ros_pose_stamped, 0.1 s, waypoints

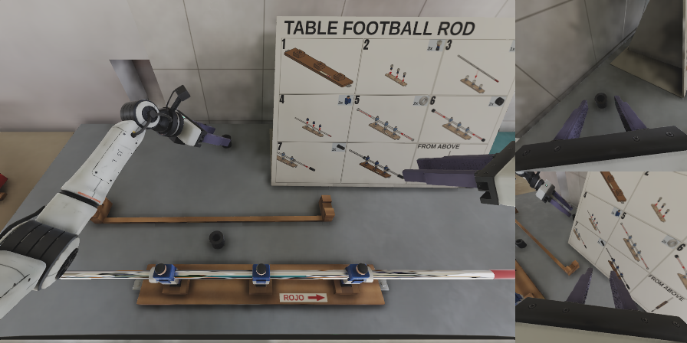R 433 -331 988, 58 40 -71, 57 -82 0, 42. L 672 125 859, 50 -50 -71, -71 -71 0, 64. Base. Head 0 52. Camera 145 0 1350, 62 0 -79, 0 -100 0
right_pose: {position: {x: 0.4331, y: -0.3313, z: 0.9876}, orientation: {x: -0.882, y: -0.278, z: -0.364, w: 0.113}}
right_gripper: {position: 0.0417}
left_pose: {position: {x: 0.6716, y: 0.1252, z: 0.8587}, orientation: {x: 0.854, y: -0.352, z: 0.354, w: 0.148}}
left_gripper: {position: 0.0638}
base: {forward: 0.0000, left: 0.0000, turn_left: 0.000}
head: {pan: 0.000, tilt: 0.907}

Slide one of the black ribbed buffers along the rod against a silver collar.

right_pose: {position: {x: 0.4326, y: -0.3306, z: 0.9884}, orientation: {x: -0.883, y: -0.273, z: -0.363, w: 0.116}}
left_pose: {position: {x: 0.6823, y: 0.1150, z: 0.8416}, orientation: {x: 0.854, y: -0.352, z: 0.354, w: 0.148}}
base: {forward: 0.0000, left: 0.0000, turn_left: -0.001}
head: {pan: -0.002, tilt: 0.906}
